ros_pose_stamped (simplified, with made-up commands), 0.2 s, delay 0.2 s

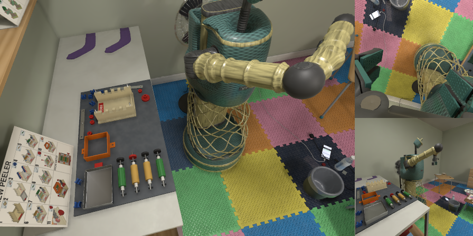R 243 367 278, 0 0 -100, 0 -100 0, 112. Base. Camera 854 -534 1012, -57 14 -81, 28 96 -4
pose: {position: {x: 0.2427, y: 0.3669, z: 0.2785}, orientation: {x: 1.000, y: 0.000, z: 0.001, w: 0.000}}
gripper: {position: 0.1119}
base: {forward: 0.0000, left: 0.0000, turn_left: 0.000}

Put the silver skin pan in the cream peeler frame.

pose: {position: {x: 0.2434, y: 0.3669, z: 0.2784}, orientation: {x: 1.000, y: 0.000, z: 0.000, w: 0.000}}
base: {forward: 0.1083, left: 0.0000, turn_left: 0.000}
